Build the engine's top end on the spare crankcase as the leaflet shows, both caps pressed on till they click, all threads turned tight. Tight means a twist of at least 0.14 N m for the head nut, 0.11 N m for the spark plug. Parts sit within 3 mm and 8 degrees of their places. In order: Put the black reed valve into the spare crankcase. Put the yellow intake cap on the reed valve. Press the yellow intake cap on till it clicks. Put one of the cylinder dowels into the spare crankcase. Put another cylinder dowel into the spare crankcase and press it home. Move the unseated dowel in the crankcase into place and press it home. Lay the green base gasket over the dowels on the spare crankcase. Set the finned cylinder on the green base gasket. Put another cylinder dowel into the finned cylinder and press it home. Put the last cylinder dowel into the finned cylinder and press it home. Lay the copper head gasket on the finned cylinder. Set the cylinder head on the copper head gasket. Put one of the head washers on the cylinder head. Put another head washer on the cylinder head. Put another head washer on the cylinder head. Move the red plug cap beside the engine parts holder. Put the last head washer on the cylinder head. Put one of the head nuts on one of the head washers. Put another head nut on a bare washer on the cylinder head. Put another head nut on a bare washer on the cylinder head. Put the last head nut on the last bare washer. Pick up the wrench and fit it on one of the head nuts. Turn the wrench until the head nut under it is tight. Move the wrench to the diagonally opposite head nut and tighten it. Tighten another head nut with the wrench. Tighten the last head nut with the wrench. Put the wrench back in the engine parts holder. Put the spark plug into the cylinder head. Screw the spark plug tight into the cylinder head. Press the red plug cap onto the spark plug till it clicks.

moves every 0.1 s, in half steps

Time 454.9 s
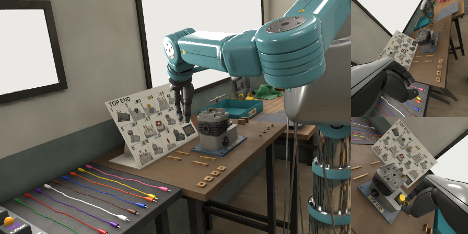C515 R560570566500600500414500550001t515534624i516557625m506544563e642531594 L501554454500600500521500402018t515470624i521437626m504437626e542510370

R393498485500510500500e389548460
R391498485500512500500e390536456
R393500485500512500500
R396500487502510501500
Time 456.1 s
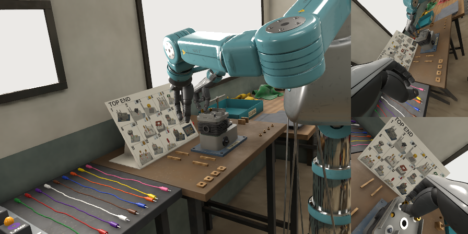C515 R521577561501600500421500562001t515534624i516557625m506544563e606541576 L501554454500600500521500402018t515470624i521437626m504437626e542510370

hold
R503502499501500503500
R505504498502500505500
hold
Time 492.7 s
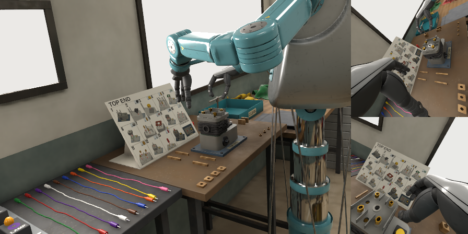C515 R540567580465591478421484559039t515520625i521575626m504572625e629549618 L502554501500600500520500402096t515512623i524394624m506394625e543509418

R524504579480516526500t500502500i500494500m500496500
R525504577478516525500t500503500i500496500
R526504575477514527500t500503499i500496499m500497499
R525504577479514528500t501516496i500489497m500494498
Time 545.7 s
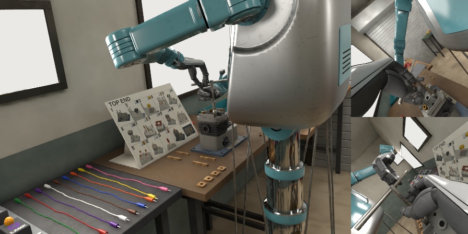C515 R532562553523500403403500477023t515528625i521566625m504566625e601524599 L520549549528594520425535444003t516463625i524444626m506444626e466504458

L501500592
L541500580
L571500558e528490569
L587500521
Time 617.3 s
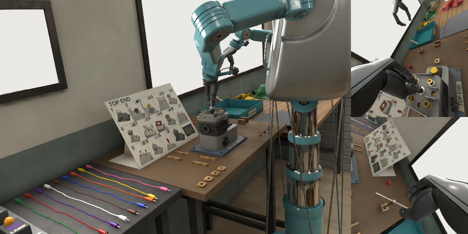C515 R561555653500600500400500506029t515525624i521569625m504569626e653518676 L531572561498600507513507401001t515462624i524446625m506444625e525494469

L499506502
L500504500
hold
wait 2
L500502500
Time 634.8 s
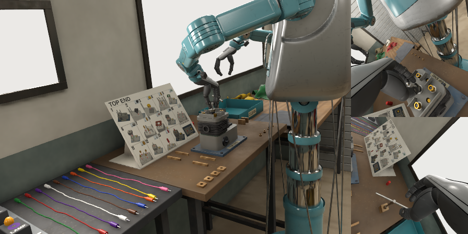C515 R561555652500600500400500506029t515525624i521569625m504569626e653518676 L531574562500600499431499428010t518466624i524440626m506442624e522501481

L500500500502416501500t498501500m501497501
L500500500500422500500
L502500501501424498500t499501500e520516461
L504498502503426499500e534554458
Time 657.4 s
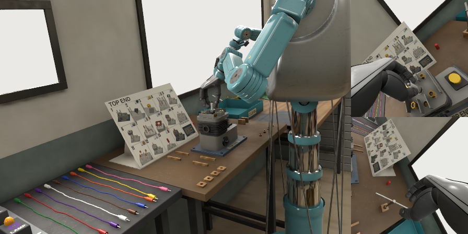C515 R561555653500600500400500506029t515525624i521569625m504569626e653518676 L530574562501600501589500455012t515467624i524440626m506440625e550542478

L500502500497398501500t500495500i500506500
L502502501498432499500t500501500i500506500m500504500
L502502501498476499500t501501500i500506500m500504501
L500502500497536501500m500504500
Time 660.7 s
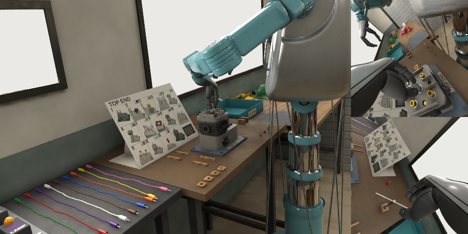C515 R561555652500600500400500506029t515525624i521569625m504569626e653518676 L531575562500600499460499408011t516468624i524441626m506442625e532517472

L504500502503390499500t499499500i500498500m501498500e569568458
L501500498500388500500t499500500i499499500e570578481
L498500499500384500500
L497500501500384500500
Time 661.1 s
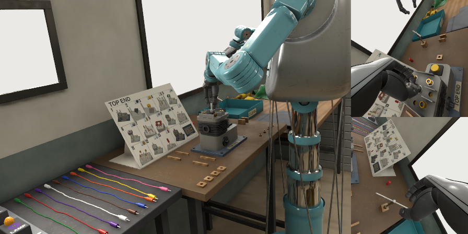C515 R561555652500600500400500506029t515525624i521569625m504569626e653518676 L531575561500600499528499404012t515467624i524439625m506440625e545531467

L497500501500384500500
L497500501499384502500i500501500m500501500
L500500500499382502500t500496500i500505500m500504500
L500502500498384499500
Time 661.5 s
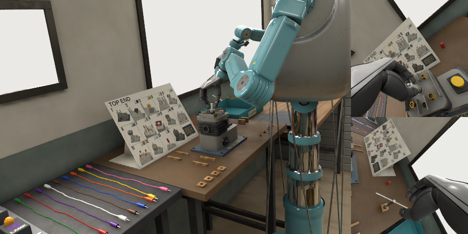C515 R561555652500600500400500506029t515525624i521569625m504569626e653518676 L530574562500600501594500466011t515467624i524440625m507441625e556547482

L503502499498416499500t500501500i500505500m500505500
Lt501501500i500505500m500505500
L500502500496522500500i500505500m500505500e484490482
L500502500497572501500t501498500i500501500m500501500
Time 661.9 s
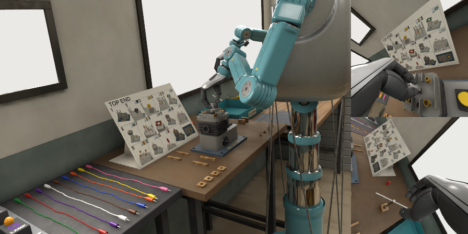C515 R561555653500600500400500506029t515525624i521569625m504569626e653518676 L531574562500600501600500500007t515467624i524445626m507445626e560551491

L503502499498598499500t501493498i499502498m500502498
L503502499501606498500t501487497i499503498m499503498
L502500501501608498500t501485495i498507497m499505497e447428413
L500500500500608500500t500485495i498508497m499505497
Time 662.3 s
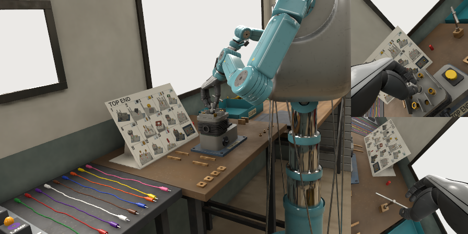C515 R561555653500600500400500506029t515525624i521569625m504569626e653518676 L531575562500600500570500429002t517464624i524446625m506447624e551539472

L500500500500606500500i498509497m500505497
L500498500501606498500t499486495i498510496m500506497
L500498500501608498500
L500500500501608498500m500506498
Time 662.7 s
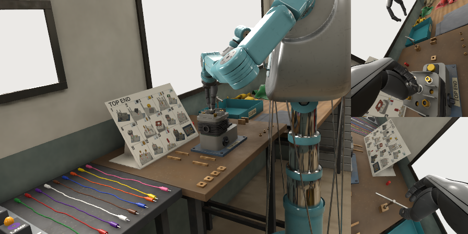C515 R561555653500600500400500506029t515525624i521569625m504569626e653518676 L531575562500600499501499400001t517463624i524446625m506448624e540525467

L500498500501606498500
L500498500500606500500
L500500500500608500500
L500500500500608500500
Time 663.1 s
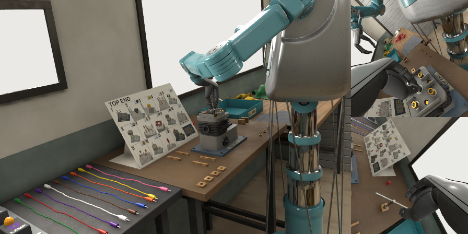C515 R561555653500600500400500506029t515525624i521569625m504569626e653518676 L531575562500600500431500427001t517463624i524446625m506448625e531522479

L500498500500606500500t498486495m500505497
L501498498500604500500
L501498498500576500500
L501498498500536500500t497486495
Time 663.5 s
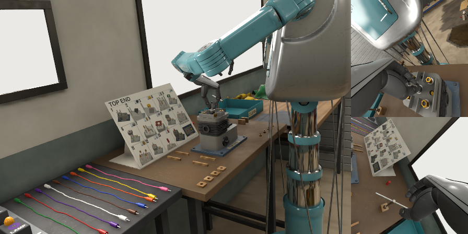C515 R561555653500600500400500506029t515525624i521569625m504569626e653518676 L531575562501600500401501488001t517463624i524446625m506448624e527520497

Lt496491497i498507498m500503499
Lt496490497
Lt497488496i498508497
Lt498492498i499505498
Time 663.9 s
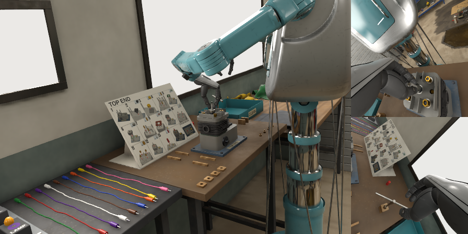C515 R561555653500600500400500506029t515525624i521569625m504569626e653518676 L531575562501600500400501492002t515464624i524446626m506447625e527520498

Lt501498499i500501499m500501499
Lt501501500i500499500m500499500
Lt501501500i500498500
Lt501502500i500498500m500498500
Lt500502500i500497500m500497500
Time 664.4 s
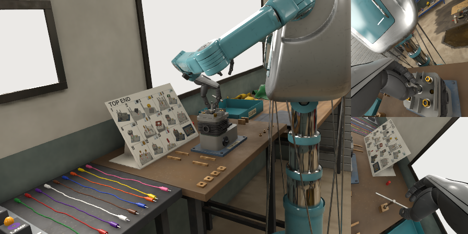C515 R561555653500600500400500506029t515525624i521569625m504569626e653518676 L531575562501600500400501492007t516466624i524444626m506445625e527520498

Lt500507500i500491500m500490500
Lt499511500i500487500m500483500
Lt499508500m500486500
Lm500493500
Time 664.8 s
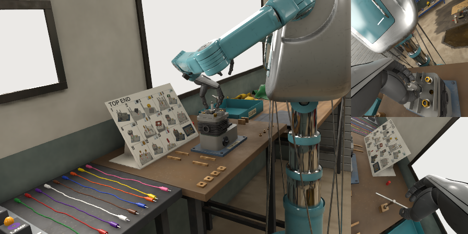C515 R561555653500600500400500506029t515525624i521569625m504569626e653518676 L531575562501600500400501491030t515475624i524431626m506430625e527520497

Li500499500m500499500
Lm500501500
L500500500500488500500
L500500500500454500500m500501500
L500500500500422500500
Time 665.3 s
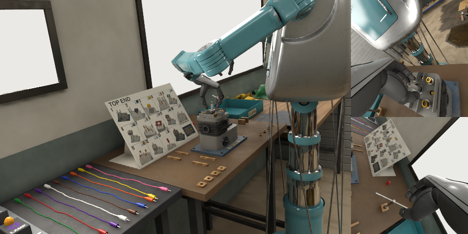C515 R561555653500600500400500506029t515525624i521569625m504569626e653518676 L531575562500600500403500478030t515476624i524431625m506430625e528520494

L501500498500408500500
L501502498500418500500
L500510500500452500500
L499518502
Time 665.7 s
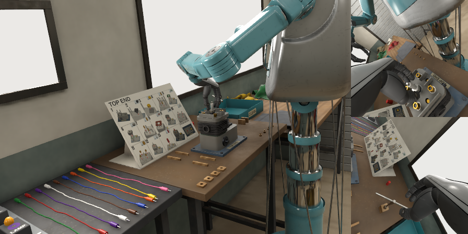C515 R561555652500600500400500506029t515525624i521569625m504569626e653518676 L531575561500600500426500432030t515476624i524431625m506431625e532523481

L499520502500498500500
L500518500
hold
hold
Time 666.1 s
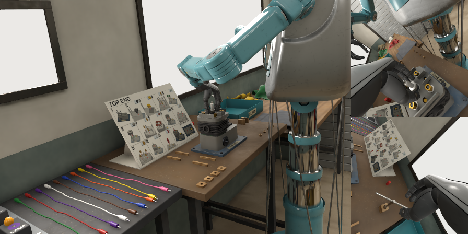C515 R561555653500600500400500506029t515525624i521569625m504569626e653518676 L531579562500600500428500430030t515476624i524431625m506431625e533524481

Lt500499500i500502500m500501500
Lt500495500i500505500m500505500
Lt500495500i500506500
Lt500495500i500506500m500505500
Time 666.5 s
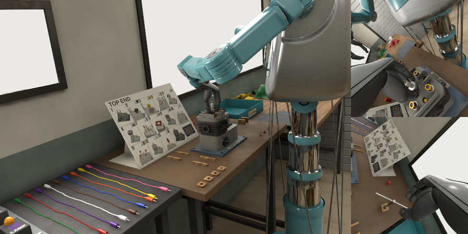C515 R561555653500600500400500506029t515525624i521569625m504569626e653518676 L531579562500600500428500430021t515472624i524436626m506435625e533524481

Lt500495500i500506500m500505500
Lt500496500i500501500m500505500
Lt500499500i499502500m500501500
Lt501487496i498508497m500505497
Lt502477491i498513495m499510495
Lt502478492
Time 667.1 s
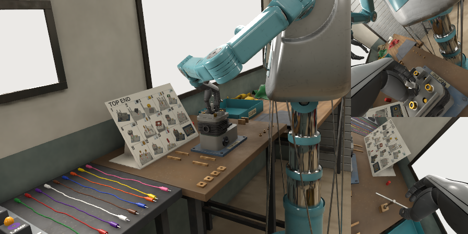C515 R561555653500600500400500506029t515525624i521569625m504569626e653518676 L531579562500600500428500430015t515469624i524439626m507438625e533524481

Lt502478492i498513496m499511496
Lm500510496
hold
L500500500
hold
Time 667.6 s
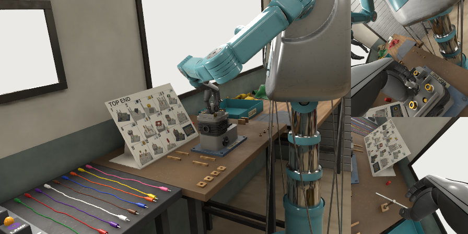C515 R561555653500600500400500506029t515525624i521569625m504569626e653518676 L531579562500600500428500430013t515468624i525439626m506439625e533524481

hold
L500500500500510500500
L500500500500518500500
L500500500500524500500
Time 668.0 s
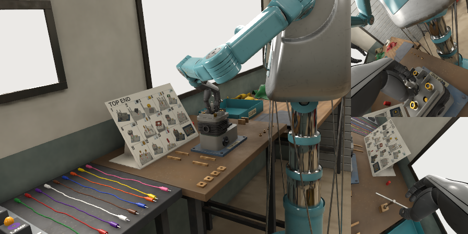C515 R561555653500600500400500506029t515525624i521569625m504569626e653518676 L531579562500600500423500437013t515468624i525439626m506439625e532524482

L500500500500526500500
L500500500500528500500
L500500500500528500500e489490524
L500500500500524500500
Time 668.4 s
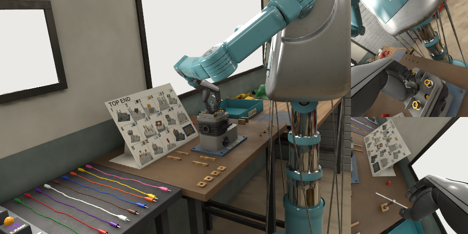C515 R561555653500600500400500506029t515525624i521569625m504569626e653518676 L531579562500600500412500453010t515466624i525441625m506441624e530523487

L502500501500518500500t503480493i497513496m500508497
L502500501500510500500
hold
Lt503476490i496515494m500510496
Lt503472488i495517493m500511495
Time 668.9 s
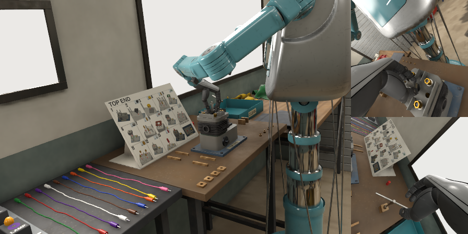C515 R561555653500600500400500506029t515525624i521569625m504569626e653518676 L531579562500600500409500459012t515468624i525440626m506440625e530522489

Lt503469486i495518492m500513494
Lt501484495i497509497m500507498
Lt501500500i501500500m499500500
Lt500501500i500499500m500499500
Lt500502500i500498500m500497500
L500500500t500502500i500497500m500496500
Lt500503500i500495500m500496500
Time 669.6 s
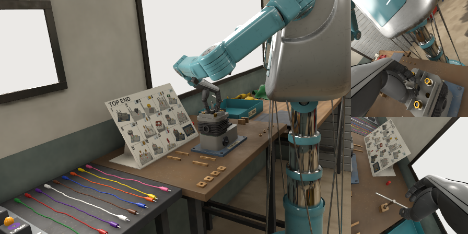C515 R561555653500600500400500506029t515525624i521569625m504569626e653518676 L531579562500600500409500459017t515470624i525439626m506437625e530522489

Lt500506500i499490500m501493500
Li499491500
hold
Li500493500
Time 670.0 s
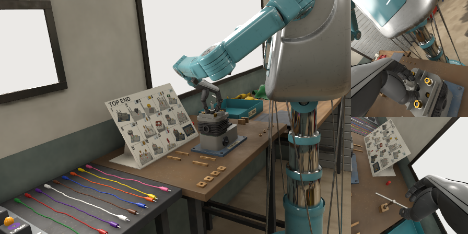C515 R561555653500600500400500506029t515525624i521569625m504569626e653518676 L531579562500600500409500459029t515475624i524432625m506431625e530523490

Li500497500
Li500499500
L499496497i500501500
L499484497
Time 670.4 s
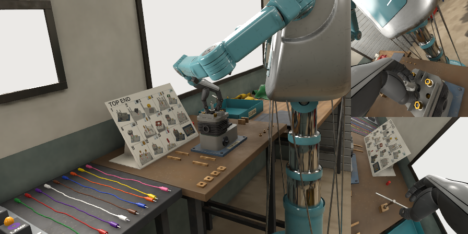C515 R561555653500600500400500506029t515525624i521569625m504569626e653518676 L531578562500600500409500458030t515476624i524430625m507431625e530522489

L498482499500482500500
L499488502500446500500
L500498500500418500500
L501500498500408500500
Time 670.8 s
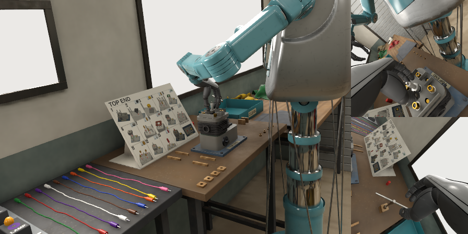C515 R561555653500600500400500506029t515525624i521569625m504569626e653518676 L531576562500600499434500425030t515476624i524431625m507431625e532523481

L500500500502406501500
L500500500502406501500
L502504501503428499500
L502516501501464498500
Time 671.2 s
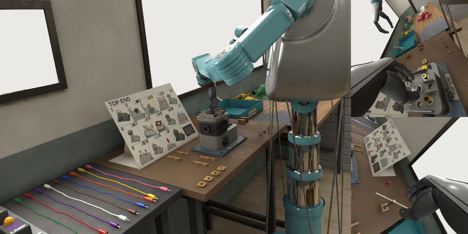C515 R561555653500600500400500506029t515525624i521569625m504569626e653518676 L531577562500600501484501401030t515476624i524431625m507431625e538524469

L500520500
hold
L498506499500500500500m500499501
hold
